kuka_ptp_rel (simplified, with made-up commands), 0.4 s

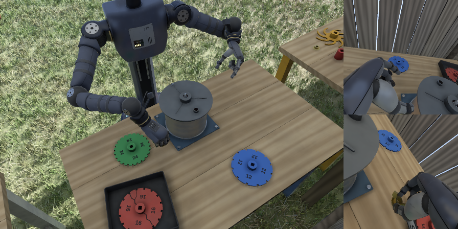R joints 67 31 -59 85 64 -69 6, 638 -99 134, 0 0 -100, 77 64 0, 5, tips 16 34 124, 16 63 126, 6 44 67, -10 40 59, -21 40 53. L joints 11 58 15 129 71 -71 70, 485 277 273, 27 -72 -64, -94 -34 0, 49, tips 15 -3 124, 15 -91 125, 6 -44 74, -10 -40 66, -22 -39 60. Torso joints 606. Base. Camera 1188 -210 1022, -59 18 -79, 36 93 -6

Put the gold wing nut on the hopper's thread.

R: PTP_REL {A1 6.47, A2 -3.66, A3 0.62, A4 8.29, A5 -4.73, A6 -12.00, A7 19.22}
R: GRIP(0.0)
R: SET_middle({middle_x 0.0, middle_y 0.1, middle_z -2.5})
R: SET_ring({ring_x 0.0, ring_y 0.8, ring_z -1.4})
R: SET_little({little_x -0.2, little_y 0.4, little_z -1.1})
L: PTP_REL {A1 -0.16, A2 -0.12, A3 0.20, A4 0.03, A5 0.02, A6 -0.07, A7 -0.12}
L: GRIP(49.8)
